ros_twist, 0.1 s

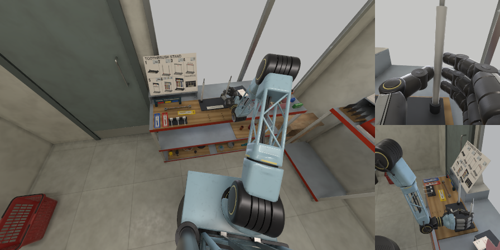R 910 -8 122, 96 28 0, 28 -96 1, 10, tips 0 -17 175, 30 16 178, 0 16 178, -30 16 177. Base. Camera 11 213 844, 57 8 -82, 14 -99 0

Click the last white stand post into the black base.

twist: {linear: {x: -0.001, y: 0.000, z: 0.023}, angular: {x: 0.00, y: 0.00, z: 0.00}}
gripper: {position: 0.000}
thumb: {thumb_x: 0.000, thumb_y: 0.000, thumb_z: 0.000}
index: {index_x: 0.000, index_y: 0.000, index_z: 0.000}
middle: {middle_x: 0.000, middle_y: 0.000, middle_z: 0.000}
ring: {ring_x: 0.000, ring_y: 0.000, ring_z: 0.000}
cmd_vel: {linear: {x: 0.000, y: 0.000}, angular: {z: 0.00}}
